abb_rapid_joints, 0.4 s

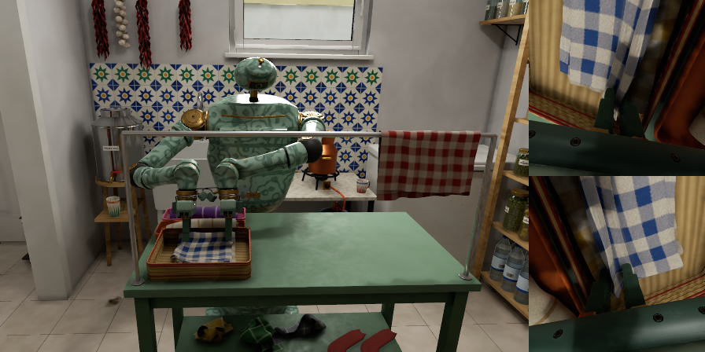R joints 55 41 -50 110 87 -119 0, 519 -222 46, 30 -1 -96, 96 1 30, 16. L joints 94 -5 -101 75 97 -92 22, 520 -85 49, 30 1 -95, -95 -1 -30, 9. Torso joints 299. Base. Camera 1602 -26 596, -95 5 -30, 4 100 2
T_ROB_R: MoveAbsJ [54.8,40.6,-50.2,109.7,87.5,-118.9,0.4], vmax, fine, tool0;
T_ROB_R: g_MoveTo 16.2;
T_ROB_L: MoveAbsJ [94.0,-4.9,-101.0,75.0,97.4,-91.7,22.0], vmax, fine, tool0;
T_ROB_L: g_MoveTo 8.7;
Set_torso [298.6];
Set_base [0.0,0.0,0.0];

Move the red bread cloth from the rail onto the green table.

T_ROB_R: MoveAbsJ [56.2,41.1,-50.6,110.5,90.1,-120.6,2.2], vmax, fine, tool0;
T_ROB_R: g_MoveTo 17.6;
T_ROB_L: MoveAbsJ [95.0,-4.8,-100.4,75.6,99.6,-93.0,22.5], vmax, fine, tool0;
T_ROB_L: g_MoveTo 18.4;
Set_base [-0.1,-0.1,0.0];
